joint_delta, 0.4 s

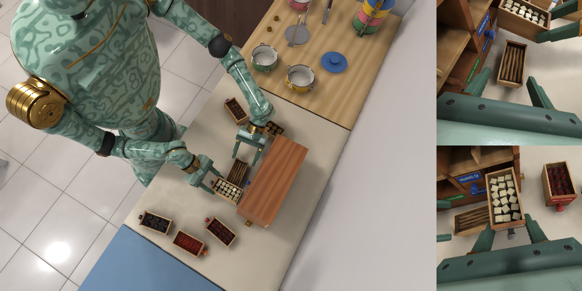R joints 8 -5 -19 104 3 -76 40, 510 -116 76, 72 0 -70, 0 -100 0, 56. L joints 52 17 -57 58 108 -67 -50, 554 28 66, 8 -72 -68, -99 -11 -1, 72. Torso joints 386. Base. Camera 656 -298 1090, -20 30 -93, 86 51 -2

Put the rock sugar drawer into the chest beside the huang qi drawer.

R519498504479502504497490 B500500500
